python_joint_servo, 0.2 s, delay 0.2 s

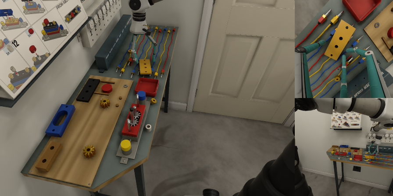R joints 66 63 -84 70 94 -69 -12, 560 -542 35, 3 16 -99, 96 27 7, 58, tips 0 -76 199, 13 8 200, -13 8 200. Torso joints 503. Base. Camera 314 303 663, 17 -67 -72, -98 -21 -3
arm.servo_j([1.149, 1.100, -1.472, 1.228, 1.645, -1.197, -0.203])
arm.gripper.move(0.058)
arm.move_thumb(0.000, -0.076, 0.199)
arm.move_index(0.013, 0.008, 0.200)
arm.move_middle(-0.013, 0.008, 0.200)
torso.move(0.503)
base.move(0.000, 0.000, 0.000)

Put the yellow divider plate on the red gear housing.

arm.servo_j([1.136, 1.082, -1.481, 1.212, 1.634, -1.176, -0.190])
arm.move_index(0.013, 0.008, 0.199)
